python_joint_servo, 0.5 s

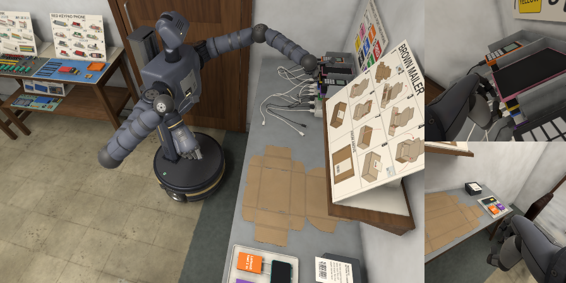R joints 81 86 -37 125 -101 104 -98, 419 -399 1040, 24 24 -94, 71 -70 0, 13, tips 17 28 106, 17 67 108, 6 43 74, -10 40 66, -22 39 60. L joints 109 29 -118 60 -108 99 -45, 681 385 908, 27 14 -95, 25 -96 -7, 3, tips 17 -33 107, 19 -58 108, 7 -45 63, -10 -43 56, -22 -42 51. Torso joints 521. Base. Camera 768 -862 1804, -34 54 -77, 88 46 -6
right.servo_j([1.419, 1.496, -0.651, 2.174, -1.759, 1.809, -1.709])
right.gripper.move(0.013)
right.move_thumb(0.017, 0.028, 0.106)
right.move_index(0.017, 0.067, 0.108)
right.move_middle(0.006, 0.043, 0.074)
right.move_ring(-0.010, 0.040, 0.066)
right.move_little(-0.022, 0.039, 0.060)
left.servo_j([1.904, 0.508, -2.056, 1.050, -1.887, 1.726, -0.791])
left.gripper.move(0.003)
left.move_thumb(0.017, -0.033, 0.107)
left.move_index(0.019, -0.058, 0.108)
left.move_middle(0.007, -0.045, 0.063)
left.move_ring(-0.010, -0.043, 0.056)
left.move_little(-0.022, -0.042, 0.051)
torso.move(0.521)
base.move(0.000, 0.000, 0.000)

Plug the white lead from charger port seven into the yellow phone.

right.move_thumb(0.017, 0.027, 0.106)
right.move_index(0.017, 0.068, 0.107)
right.move_little(-0.021, 0.039, 0.060)
left.servo_j([1.923, 0.578, -2.038, 1.175, -1.881, 1.719, -0.700])
left.gripper.move(0.008)
left.move_thumb(0.017, -0.030, 0.107)
left.move_index(0.018, -0.063, 0.108)
left.move_middle(0.007, -0.044, 0.069)
left.move_ring(-0.010, -0.042, 0.060)
left.move_little(-0.021, -0.040, 0.056)
base.move(0.000, 0.000, 0.001)
